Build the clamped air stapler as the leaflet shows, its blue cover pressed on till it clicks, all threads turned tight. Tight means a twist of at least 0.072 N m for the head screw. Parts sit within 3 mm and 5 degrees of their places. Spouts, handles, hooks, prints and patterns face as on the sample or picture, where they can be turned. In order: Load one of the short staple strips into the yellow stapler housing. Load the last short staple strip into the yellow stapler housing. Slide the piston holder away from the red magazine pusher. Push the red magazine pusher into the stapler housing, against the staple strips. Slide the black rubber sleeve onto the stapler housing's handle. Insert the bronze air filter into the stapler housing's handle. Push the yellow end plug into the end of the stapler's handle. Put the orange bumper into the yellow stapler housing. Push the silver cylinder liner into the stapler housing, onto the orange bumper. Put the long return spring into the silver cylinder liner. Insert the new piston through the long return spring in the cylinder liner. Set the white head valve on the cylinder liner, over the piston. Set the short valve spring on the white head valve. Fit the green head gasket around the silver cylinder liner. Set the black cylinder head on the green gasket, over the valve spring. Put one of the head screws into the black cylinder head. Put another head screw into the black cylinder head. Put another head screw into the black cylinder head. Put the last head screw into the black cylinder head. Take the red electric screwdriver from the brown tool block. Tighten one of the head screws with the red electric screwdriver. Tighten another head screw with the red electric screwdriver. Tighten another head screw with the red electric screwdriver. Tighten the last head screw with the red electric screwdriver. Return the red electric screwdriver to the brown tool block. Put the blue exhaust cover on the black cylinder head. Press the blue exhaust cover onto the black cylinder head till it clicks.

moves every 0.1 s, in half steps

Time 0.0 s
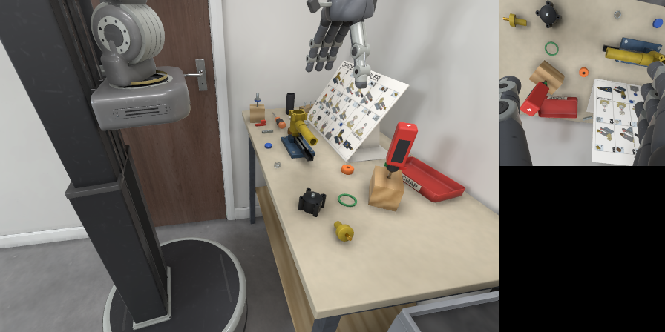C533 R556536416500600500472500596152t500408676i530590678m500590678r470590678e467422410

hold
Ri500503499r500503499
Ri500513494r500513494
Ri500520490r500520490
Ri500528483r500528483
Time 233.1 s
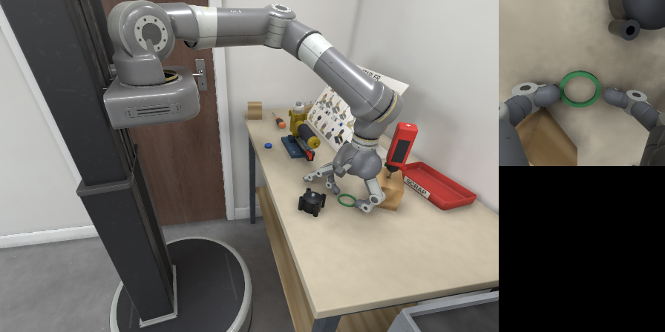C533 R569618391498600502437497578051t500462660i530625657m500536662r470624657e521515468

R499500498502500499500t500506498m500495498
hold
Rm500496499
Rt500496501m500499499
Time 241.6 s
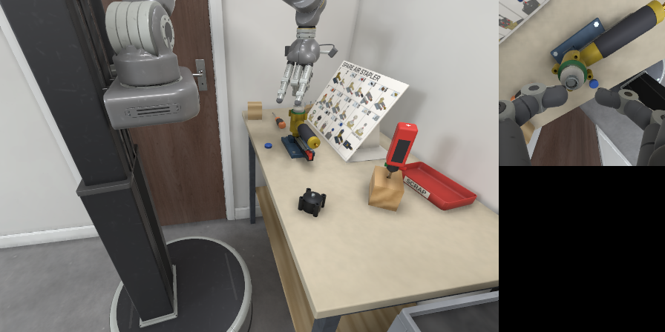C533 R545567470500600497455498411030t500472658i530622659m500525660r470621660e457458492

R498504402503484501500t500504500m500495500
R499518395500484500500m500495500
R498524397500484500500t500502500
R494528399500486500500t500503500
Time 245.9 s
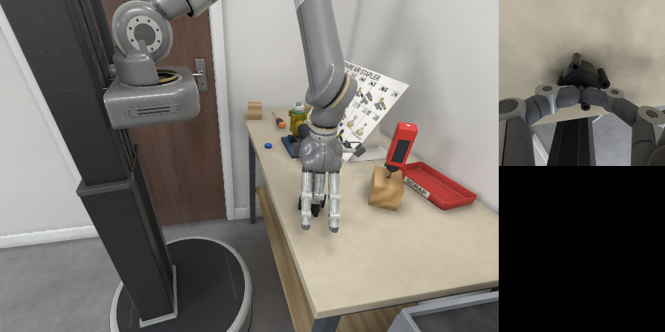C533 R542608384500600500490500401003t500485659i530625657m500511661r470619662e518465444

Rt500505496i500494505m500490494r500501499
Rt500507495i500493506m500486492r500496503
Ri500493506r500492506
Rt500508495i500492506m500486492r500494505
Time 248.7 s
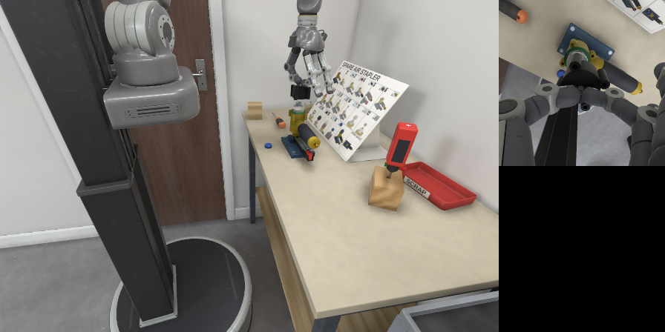C533 R545559474500600499561499421002t500485658i530597676m500511660r470603673e460439474

R502522510
hold
R499502498502500499500
hold
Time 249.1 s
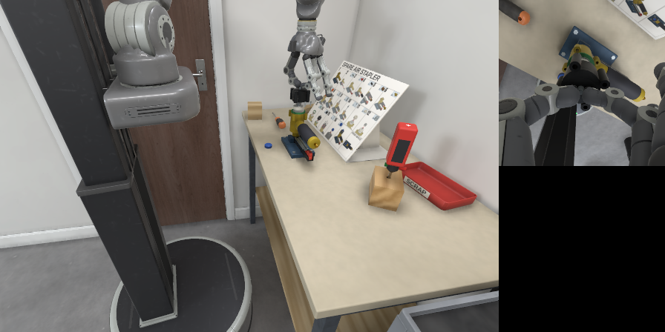C533 R545562476500600499562499422002t500485658i530597676m500511660r470603673e461441475

hold
R500506500503500501500
R500516500
R501520497503500501500
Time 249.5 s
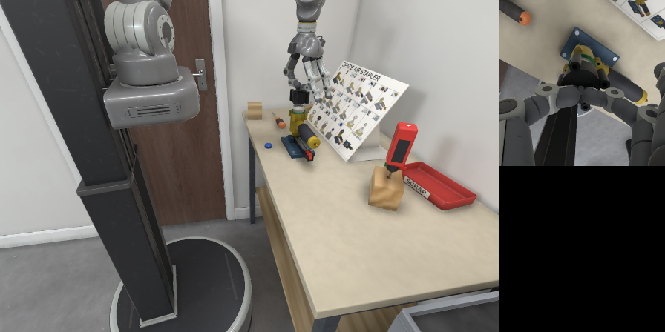C533 R545564476500600501562501422002t500485658i530597676m500511660r470603673e463441475

R501520497503498501500
R500516500
R500512500
R500510500
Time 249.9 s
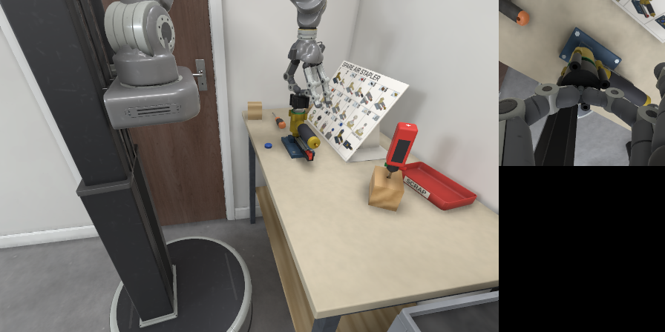C533 R546568475499600502563502422002t500485658i530597676m500511660r470603673e465443476

R500510500
R500510500
R499510498
R499508498
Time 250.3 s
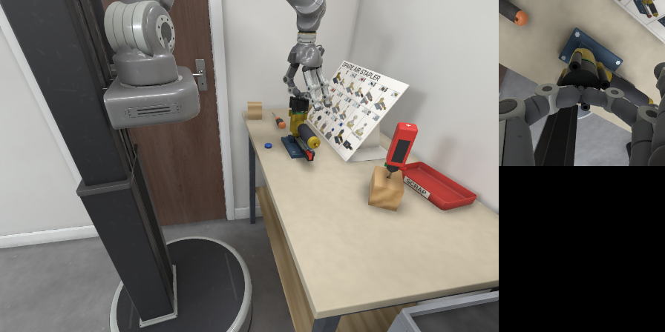C533 R545570476499600502563502423002t500485658i530597676m500511660r470603673e466444477

R500508500
R500504500
hold
hold
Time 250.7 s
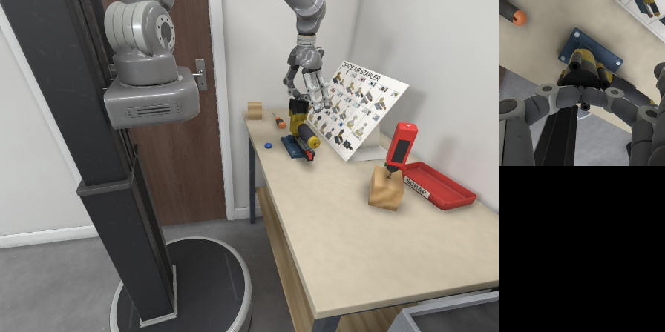C533 R545572475499600502563502422002t500485658i530597676m500511660r470603673e467444477

Rt500504497m500493496r500503499
R500500500t500500499m500499500r500501500
Rt500498500m500502500
Rt500497500m500503500
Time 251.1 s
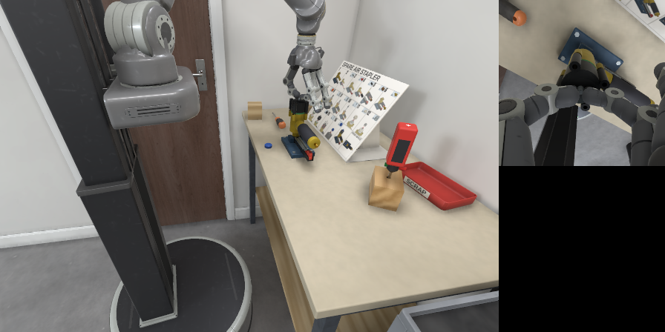C533 R545572475499600502563502422004t500484658i530597676m500511660r470604673e467444477

Rt500496500i500502499m500506500r500501500
Rt500496500i500514492m500506500r500509494
Ri500517490r500515489
Ri500516490r500511492
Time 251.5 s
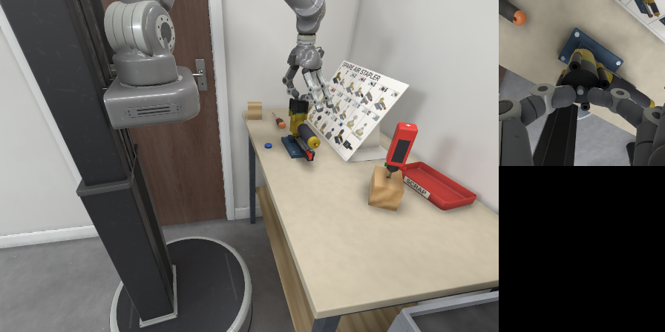C533 R545572475499600502563502422014t500480658i530611668m500517660r470613667e466444477

Ri500512491r500510492
Ri500509493r500509492
Rr500508493
Ri500505496
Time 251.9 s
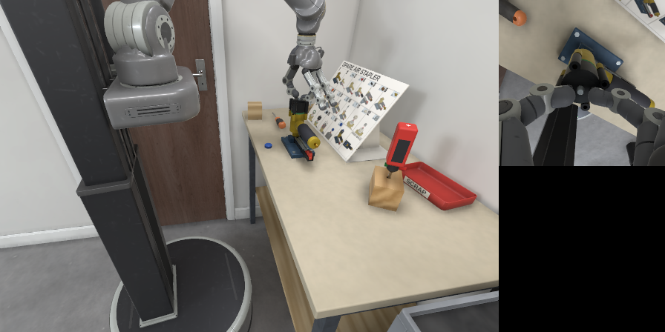C533 R545572475499600502563502422015t500480658i530621661m500518660r470623658e466444477

Ri500505496
hold
hold
R500484500i500502498
R500468500
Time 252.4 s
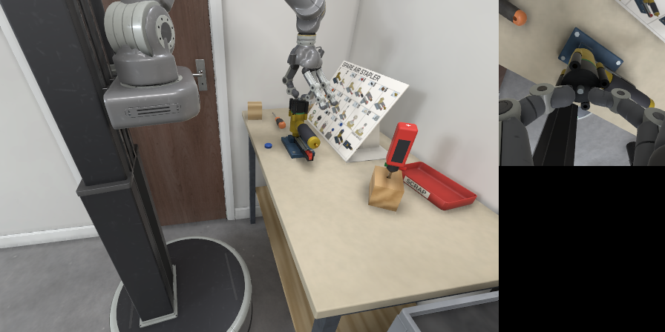C533 R545571476499600502563502422015t500480658i530623659m500518660r470624657e466443477

R500460500
R500458500i500503497
R500446500500498500500
R500438500500492500500
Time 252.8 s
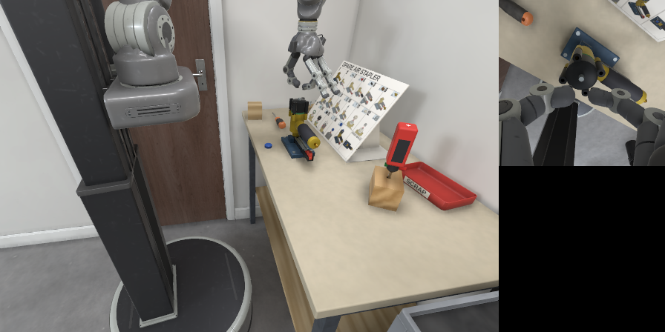C533 R546561476500600502564502423015t500480658i530622659m500518660r470624657e462439473

R498454505501480502500
R500476511498470501500
R502488516498466501500e500496494
R499490520500464500500e500496494
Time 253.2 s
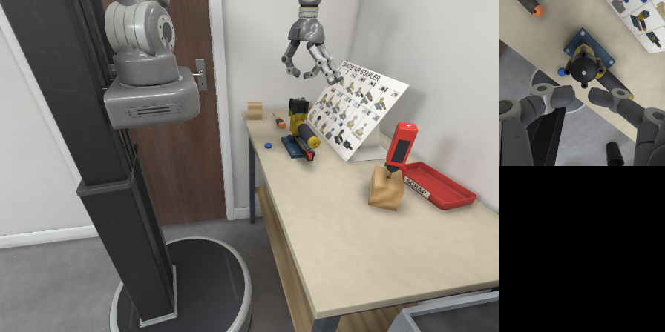C533 R545553478499600502578502437015t500480658i530622659m500518660r470624657e460435468

R499490520500464500500
R499490520500464500500
R498492522502464499500
R499492524502464499500
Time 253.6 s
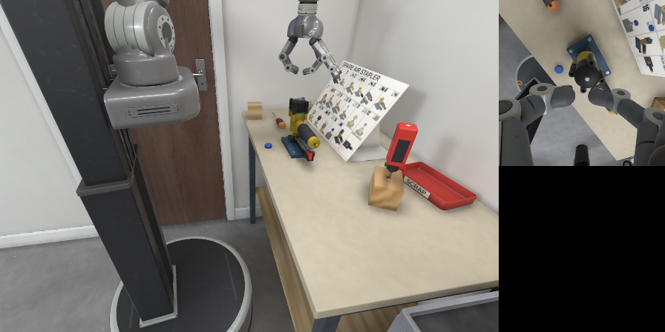C533 R545551482499600502592502461015t500480658i530622659m500518660r470624657e461434466

R500492526500464500500
R500494526500466500500
R498494529500466500500
R498492529500464500500
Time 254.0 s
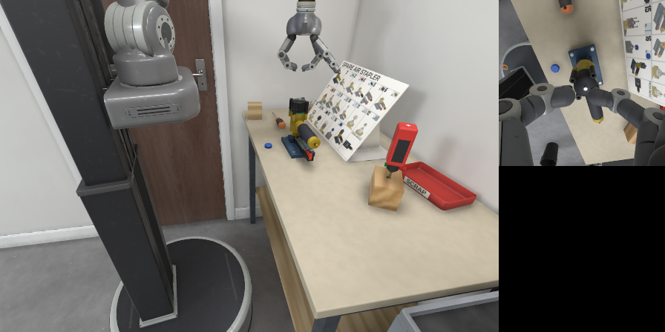C533 R545550488499600501599501487015t500480658i530622659m500518660r470624657e462433465

R498494529502464499500
R498494529501464497500
R497494531499464498500
R497494531500466500500
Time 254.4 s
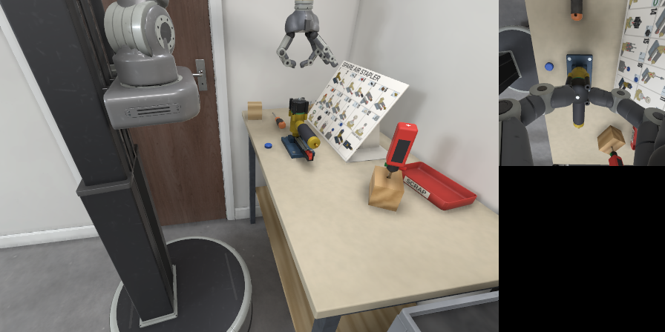C533 R545549494499600501599500512015t500480658i530622659m500518660r470624657e463433464

R499496530500466500500e505506507
R499496530500464500500e503506507
R498494533500464500500e504506505
R500494532502466499500e506504504
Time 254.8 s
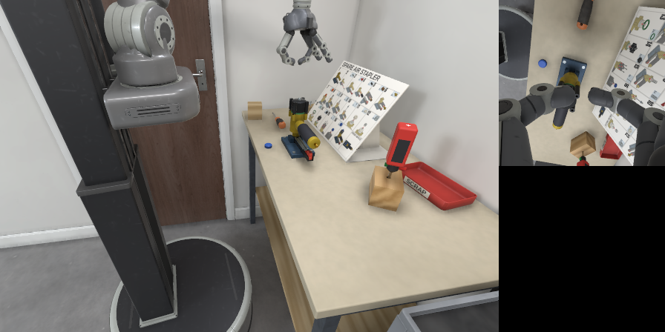C533 R544547502499600501591501542015t500480658i530622659m500518660r470624657e464434466

R500496532502466499500
R497496531500464500500
R497496531500464500500
R498496533500466500500
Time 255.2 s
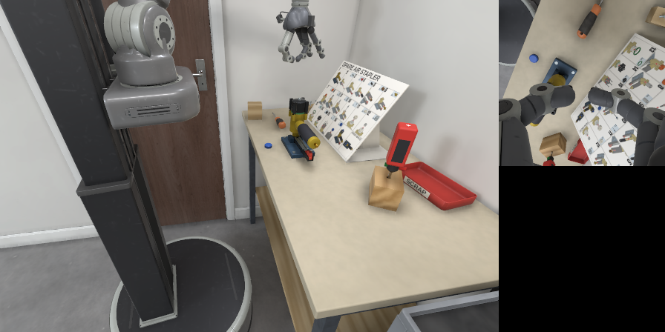C533 R544546509499600501576500565015t500480658i530622659m500518660r470624657e465435467

R500496528500468500500
R501496523502474499500
R498496518502480499500
R498498512500488500500
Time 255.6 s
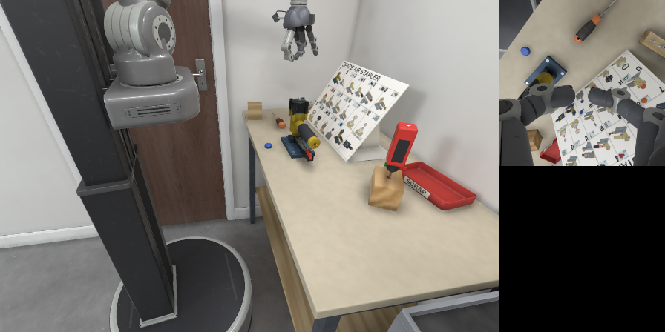C533 R544546515499600501561500579015t500480658i530622659m500518660r470624657e467436467

R500500506500494500500
R501500502
hold
hold
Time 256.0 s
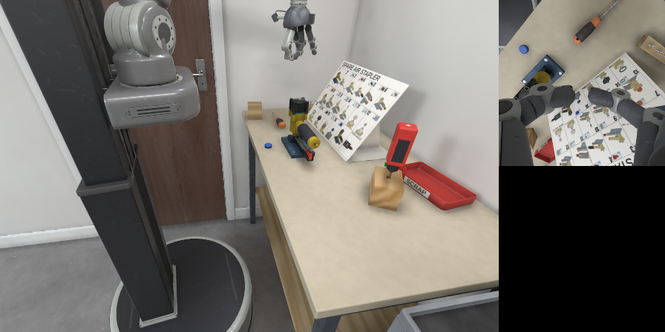C533 R544546516499600501559500581015t500480658i530622659m500518660r470624657e467437467

hold
B501500500
B509500500
B523500500
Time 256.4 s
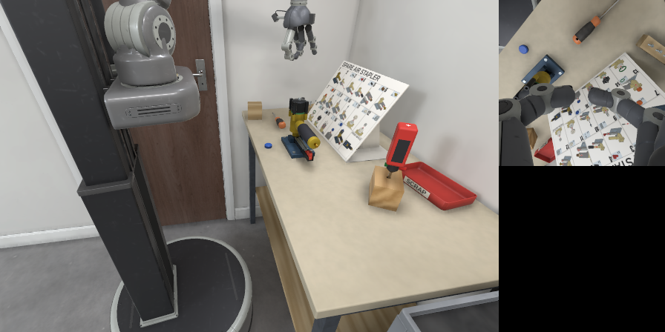C533 R544545516499600501559500581015t500480658i530622659m500518660r470624657e469437468

B538500500
B549500500
B554500501
B554500501
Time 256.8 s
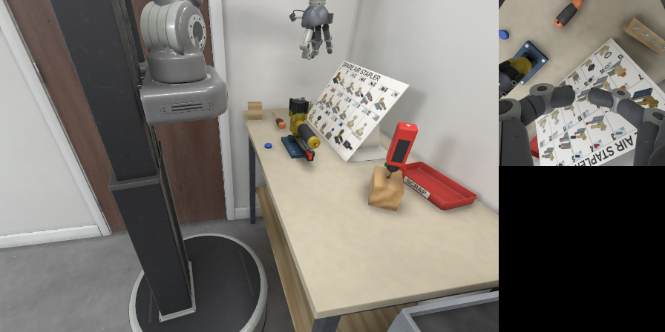C533 R564546521499600501559500581015t500480658i530622659m500518660r470624657e487437473

B548500500
B538500500
B523500500
hold
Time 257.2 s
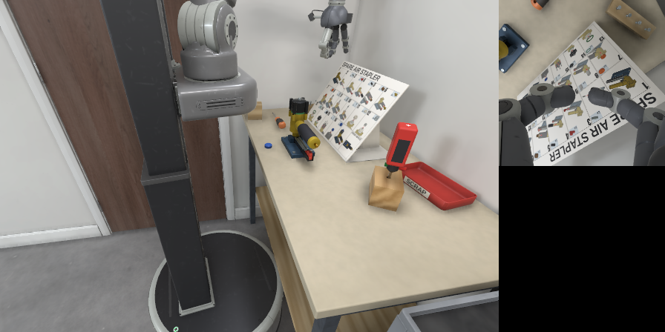C533 R581546526499600501559500581015t500480658i530622659m500518660r470624657e504437478

hold
hold
hold
hold
